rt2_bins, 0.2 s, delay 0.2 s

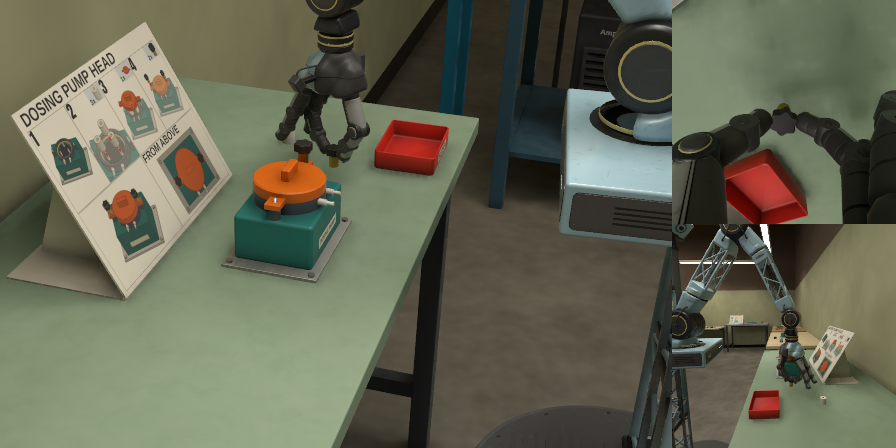R 555 -125 64, -1 1 -100, 81 -58 -1, 23, tips 0 -25 176, 30 103 174, 0 22 178, -30 95 176. Camera 248 1566 856, 15 -86 -48, -98 -19 3

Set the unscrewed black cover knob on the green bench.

0 128 127 124 128 126 127 241 128 128 128 128 128 128 128 128 128 128 128 128
